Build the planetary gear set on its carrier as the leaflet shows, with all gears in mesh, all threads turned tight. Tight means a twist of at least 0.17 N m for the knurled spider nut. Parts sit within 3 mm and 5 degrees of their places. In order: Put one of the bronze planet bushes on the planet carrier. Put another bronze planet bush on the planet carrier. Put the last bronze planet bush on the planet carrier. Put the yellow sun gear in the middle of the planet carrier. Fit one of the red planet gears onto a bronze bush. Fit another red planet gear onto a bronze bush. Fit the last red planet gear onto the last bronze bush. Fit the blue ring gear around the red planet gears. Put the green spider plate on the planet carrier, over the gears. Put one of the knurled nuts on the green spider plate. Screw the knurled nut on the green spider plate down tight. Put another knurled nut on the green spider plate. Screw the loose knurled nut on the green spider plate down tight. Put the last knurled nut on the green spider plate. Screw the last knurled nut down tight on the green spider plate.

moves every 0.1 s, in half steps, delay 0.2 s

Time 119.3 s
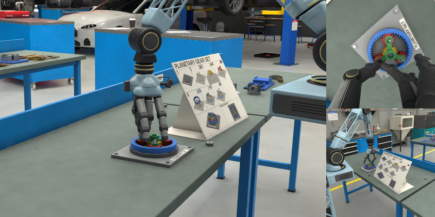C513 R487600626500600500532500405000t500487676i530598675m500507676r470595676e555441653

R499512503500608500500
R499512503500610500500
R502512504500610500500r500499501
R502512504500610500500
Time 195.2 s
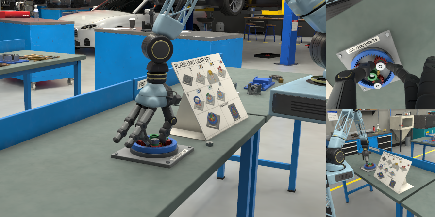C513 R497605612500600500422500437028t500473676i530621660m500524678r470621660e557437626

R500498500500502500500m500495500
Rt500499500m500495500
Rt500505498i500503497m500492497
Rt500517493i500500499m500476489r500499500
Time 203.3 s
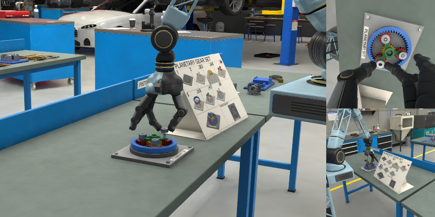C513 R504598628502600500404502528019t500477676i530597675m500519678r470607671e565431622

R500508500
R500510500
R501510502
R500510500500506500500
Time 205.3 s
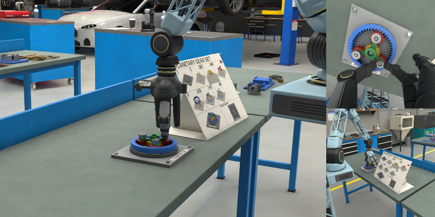C513 R505602628501600498510502599019t500477675i530594676m500519678r470604673e562435606

Rm500501500
Rt500499500i500502499m500501500r500502499
Rt500495500i500505498m500506500r500505497
Rt500494500i500515492m500507500r500509494
Ri500517491m500505500r500515489
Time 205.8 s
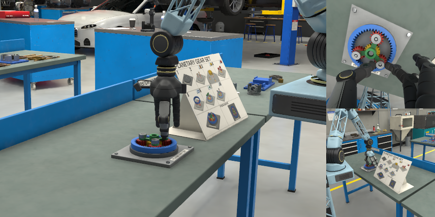C513 R505602629501600498510502599023t500474676i530595676m500521678r470604673e562435606

Rt500499500i500516490r500510492
Ri500514490r500507495
Ri500512491r500505496
R500498500
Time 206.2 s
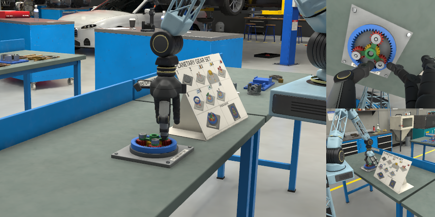C513 R505602629501600498510502599034t500470676i530614666m500527678r470614666e562435606

Ri500504496r500505496
R500490500501500502500r500505496e509496486
R501474497504500503500i500501499r500505496e522488482
R503472496i500503497r500505496e525486487
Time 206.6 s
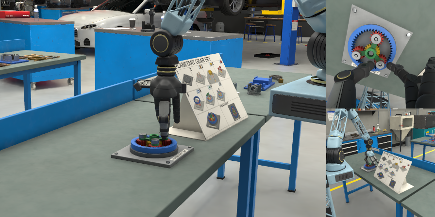C513 R505602629501600498510502599033t500470676i530623659m500527678r470617664e562435606

R500484500i500503497r500505495e512492494
Ri500505496e501500497
Rr500504496
Ri500505496r500503497
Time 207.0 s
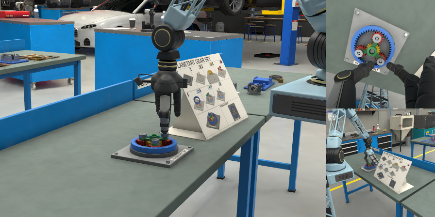C513 R505598628500600500510500600033t500470676i530620661m500527678r470621660e566433604

R501500502500476500500t500503500m500497500r500504496
R501500502502434499500t500504500m500495500
R499498503503404501500t500504500
R499498503500392500500t500504500m500495500
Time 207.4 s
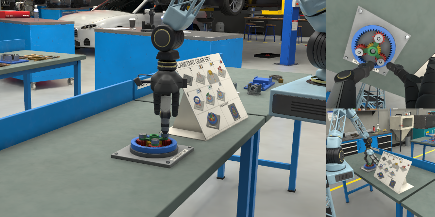C513 R505598628500600500496500600031t500472676i530624657m500525678r470620661e566433604

R500498500500392500500t500504500m500495500
R498500501500392500500t500504500m500495500
R499500498500392500500t500504500m500495500
R499498498499394498500t500504500m500495500
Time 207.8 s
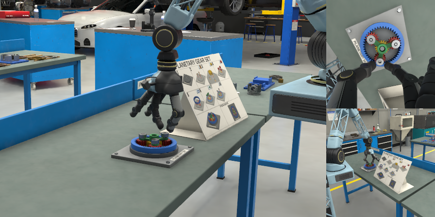C513 R505598629500600501426499567020t500476676i530625657m500519678r470620662e566431614

R500498500499394498500t500504500m500495500
R500500500500394500500t500504500m500495500
R500500500500394500500t500504500m500495500
R501500497500392500500t500504500m500495500
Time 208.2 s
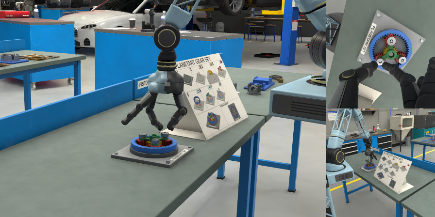C513 R504598628500600500400500492010t500481675i530625657m500514678r470620662e566430625

R501500497500392500500t500504500m500495500
R502500499500394500500t500504500
R502500499501394497500t500504501
R502500499501394497500t500504501
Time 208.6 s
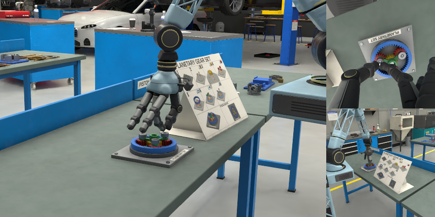C513 R504598628499600500438500422000t500485675i530625657m500508678r470619662e566430635

R500500500500394500500t500505500e500506543
R503500501500394500500t500503499i500499501m500495498r500505496
R504500498500392500500t500503498i500496504m500494497r500502498
R502500499499394498500i500495504r500500499
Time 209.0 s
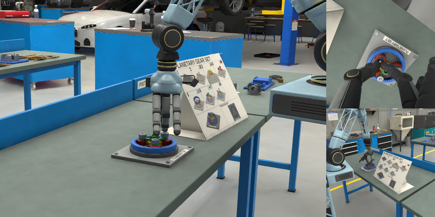C513 R505597628500600501514501401000t500488677i530625657m500508679r470620662e566431645

R501500502499396498500i500495504r500498501
R501500502500398500500i500497503r500499500
R501500502500398500500t500503499
R503500501500398500500i500501499r500503497
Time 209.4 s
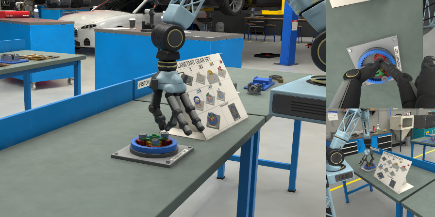C513 R505597628500600500581500441000t500488676i530616664m500507678r470615665e566434656

R501502502500400500500r500504497
R501502502500406500500i500499501m500495498e499520546
R500500500500426500500i500497502
R500500500500450500500t500502499i500498501
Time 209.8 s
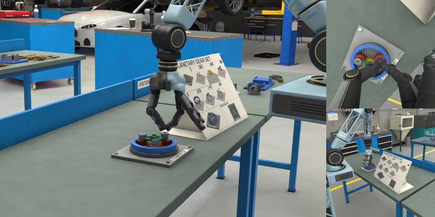C513 R505598628500600500599500513000t500488676i530617664m500507678r470612667e566438668

R500500500500464500500i500499500m500496498
R501500502500466500500i500498501
R501500502500466500500i500496503
R501500502499466498500e497528547
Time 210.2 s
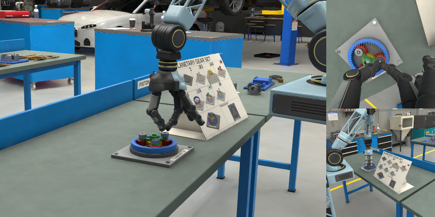C513 R505597628500600500587500549000t500488676i530614665m500507678r470614666e566441674

R500508500500474500500e493548569
R499522503500488500500e485548555
R499524498500518500500e483520511
R501516497500560500500t500503499i500501499m500494498
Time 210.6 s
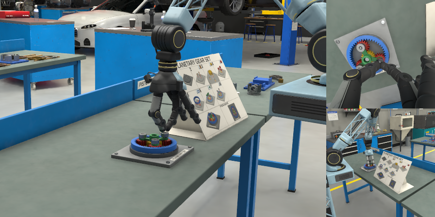C513 R505599628500600500574500567000t500488676i530611668m500507678r470614666e566447683

R502516499500586500500t500505498i500498501m500489496r500501499
R502516499500596500500t500506498i500495503m500487495r500498501
R501516497500596500500i500492505r500497502
R499516498499598498500i500492505r500498502
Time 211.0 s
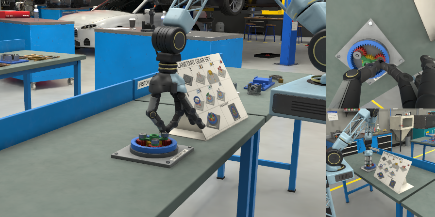C513 R505599628499600500596501528000t500489675i530610668m500508677r470613667e565446681

R500514500499600498500t500507498i500493504m500487495
R500514500499600498500i500495503r500500499
R500514500500602500500i500496502r500499501
R500514500500604500500r500496503
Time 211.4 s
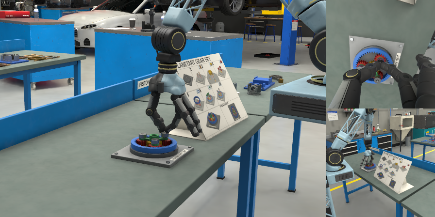C513 R505599628499600500590501457000t500489675i530601674m500507677r470609670e565440670

R500514500499606498500r500494503
R500514500497608499500i500498500r500499501
R500514500498608501500r500501499
R500514500500608500500i500498501r500499500
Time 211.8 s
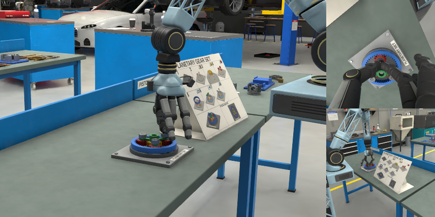C513 R505599628500600501535501406000t500489675i530598675m500507677r470603673e564436658

R500514500497610499500r500501499
R498514501498612501500
R499514503498614501500i500499500
R501514502498616501500
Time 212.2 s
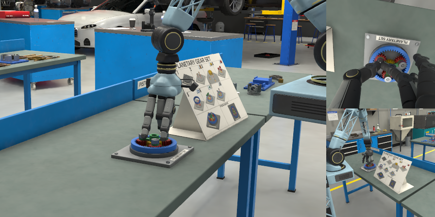C513 R504599628500600500457500410000t500489675i530596676m500507677r470601675e564433647

R501514502498616501500
R501514502498614501500
R501514502500614500500
R501514502501614502500
